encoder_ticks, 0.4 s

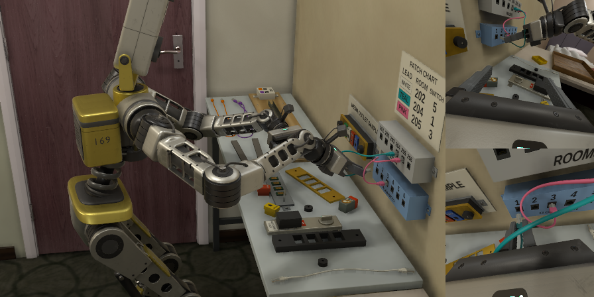R joints 68 76 -66 105 45 -46 -131, 577 -410 177, 86 -8 -50, -10 -100 0, 12. L joints 52 -3 -49 69 -87 43 -53, 504 -220 157, 10 -98 -15, -100 -10 0, 110. Torso joints 336. Base. Camera -308 -1661 939, 32 85 -42, 93 -36 0
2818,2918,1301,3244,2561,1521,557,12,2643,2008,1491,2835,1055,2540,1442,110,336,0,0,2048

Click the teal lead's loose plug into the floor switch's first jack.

2825,2900,1300,3204,2593,1536,512,0,2643,2009,1491,2835,1055,2540,1442,110,336,0,0,2048
